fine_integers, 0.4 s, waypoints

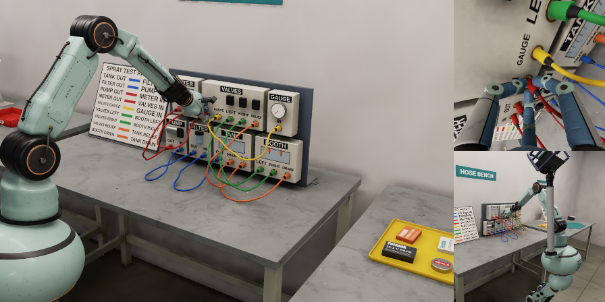R 688 -62 235, 83 8 -55, -56 22 -80, 12, tips 0 -12 146, 14 6 147, -13 6 146. Base. Camera -787 -1092 748, 79 50 -35, 53 -85 1
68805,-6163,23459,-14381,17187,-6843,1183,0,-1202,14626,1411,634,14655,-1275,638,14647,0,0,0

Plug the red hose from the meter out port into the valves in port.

68938,-6125,23471,-14373,17172,-6853,1624,0,-1402,14626,1624,734,14663,-1480,741,14649,-12,-1,-2
